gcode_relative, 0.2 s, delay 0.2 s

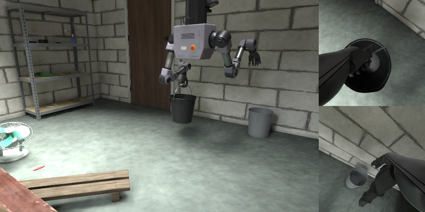R 569 -256 746, 0 0 -100, 100 0 0, 96, tips 15 -12 123, 26 105 124, 5 106 125, -16 106 122, -40 102 103. L 309 257 521, 10 -65 -75, -15 -76 63, 0, tips 62 -97 79, 22 -58 88, 5 -58 92, -12 -55 87, -30 -54 79. Base. Camera -1500 -1031 916, 70 66 -26, 68 -73 -1

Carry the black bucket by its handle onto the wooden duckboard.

M100 (base) -60.7 5.9 5.6
